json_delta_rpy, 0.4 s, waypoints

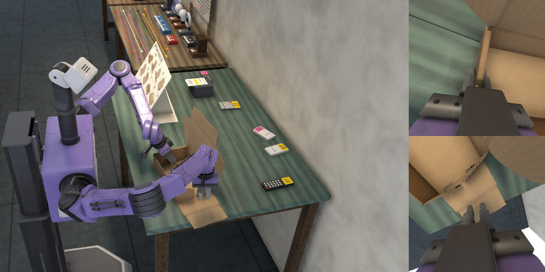R 526 -148 83, 7 8 -99, 98 -19 5, 17. L 452 163 22, 46 13 -88, 25 -97 -1, 14. Base. Camera 176 -1279 1229, 23 78 -59, 97 -23 7

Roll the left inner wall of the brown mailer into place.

{"right": {"position": {"x": 15.4, "y": -48.7, "z": -28.6}, "rotation": {"roll": 7.3, "pitch": -0.1, "yaw": -33.9}, "grip": 0.10}, "left": {"position": {"x": 1.8, "y": 2.3, "z": -7.3}, "rotation": {"roll": 0.7, "pitch": -1.2, "yaw": -0.5}, "grip": 0.11}, "base": {"forward": 0.1, "left": 0.0, "turn_left": 0.0}}
